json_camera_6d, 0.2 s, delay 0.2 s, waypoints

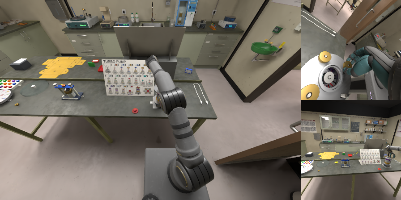R 120 -76 702, 5 66 75, 92 27 -29, 20, tips 14 23 104, 20 56 105, 5 56 105. Base. Head 0 50. Camera 688, 0 -64 -77
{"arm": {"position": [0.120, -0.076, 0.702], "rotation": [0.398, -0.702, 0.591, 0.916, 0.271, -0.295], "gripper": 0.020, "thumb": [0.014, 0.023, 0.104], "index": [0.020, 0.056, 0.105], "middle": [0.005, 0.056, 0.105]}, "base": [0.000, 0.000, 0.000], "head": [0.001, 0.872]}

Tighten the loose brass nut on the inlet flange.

{"arm": {"position": [0.119, -0.077, 0.700], "rotation": [0.322, -0.724, 0.610, 0.945, 0.212, -0.247], "gripper": 0.024, "thumb": [0.014, 0.022, 0.104], "index": [0.020, 0.058, 0.105], "middle": [0.005, 0.058, 0.105]}, "base": [0.000, -0.001, 0.000], "head": [0.012, 0.872]}
